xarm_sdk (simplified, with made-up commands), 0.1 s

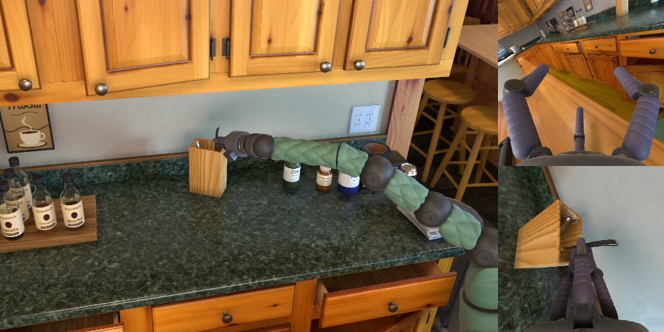R 56 -1085 220, -30 -89 -35, -9 -34 94, 12. L 486 69 135, 6 -100 -7, -99 -7 11, 102. Camera 1432 -213 1133, -75 -41 -53, -50 86 4
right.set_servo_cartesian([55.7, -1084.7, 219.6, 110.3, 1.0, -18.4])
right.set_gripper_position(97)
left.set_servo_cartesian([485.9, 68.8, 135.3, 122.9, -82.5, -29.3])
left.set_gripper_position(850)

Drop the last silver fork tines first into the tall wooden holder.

right.set_servo_cartesian([55.2, -1085.2, 219.7, 110.2, 0.7, -18.4])
right.set_gripper_position(232)
left.set_servo_cartesian([485.8, 68.8, 135.3, 122.5, -82.6, -28.9])
